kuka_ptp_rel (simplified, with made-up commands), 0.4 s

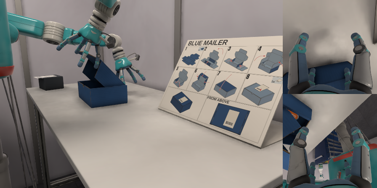R joints 100 59 -101 110 -41 63 60, 338 -131 209, -42 36 -83, -87 9 48, 126, tips 0 -73 123, 73 0 123, 0 73 123, -73 0 123. L joints 77 5 -64 35 -105 62 -10, 612 -30 69, 23 -28 -93, 57 -74 36, 126, tips 0 73 123, 73 0 123, 0 -73 123, -72 0 123. Torso joints 519. Base. Camera 74 -947 244, 54 82 -21, 83 -55 -2

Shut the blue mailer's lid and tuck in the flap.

R: PTP_REL {A1 -1.50, A2 -2.40, A3 1.11, A4 -4.57, A5 4.01, A6 3.98, A7 -1.38}
R: GRIP(125.7)
L: PTP_REL {A1 -0.01, A2 0.03, A3 -0.02, A4 0.08, A5 -0.02, A6 0.01, A7 0.06}
